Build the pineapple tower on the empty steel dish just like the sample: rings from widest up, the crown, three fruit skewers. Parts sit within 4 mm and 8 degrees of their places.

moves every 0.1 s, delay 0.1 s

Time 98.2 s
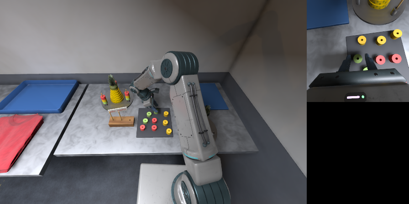C548 R504666381550587498497500400043e519554334

R500520501
R500514500
R500507500
hold
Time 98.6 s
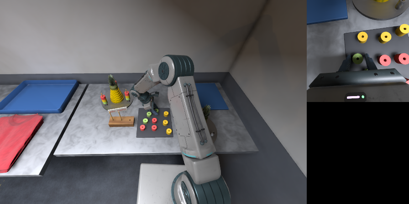C548 R504673381550587498497499400043e517559337

hold
R500500500500500500481
hold
hold
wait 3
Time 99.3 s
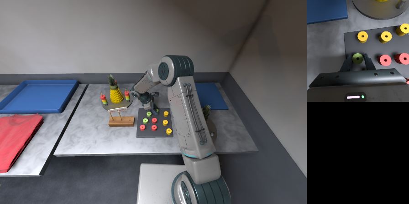C548 R504674381550587498497500400029e517559337

R500500500500500500493
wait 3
R501493499
R503486498
R510477490501502500500
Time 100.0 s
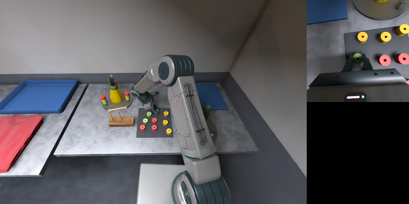C548 R504672380550587498497500400028e517559336

R519473481500505500500
R528470472500507500500
R533471467499508500500
R536471465500508500500
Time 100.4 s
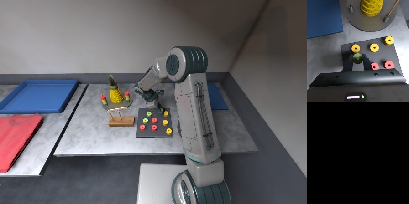C548 R513661372549587496490500400028e522549329

R536471465499508500500
R536471465499508499500
R535471465499508499500
R535471465500508500500
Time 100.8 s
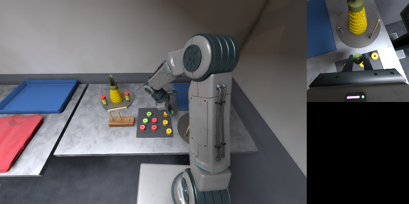C548 R527650359549587490480500402028e530536315

R536471465500508500500
R536472466499508500500
R533475467499508500500
R528483472499507500500
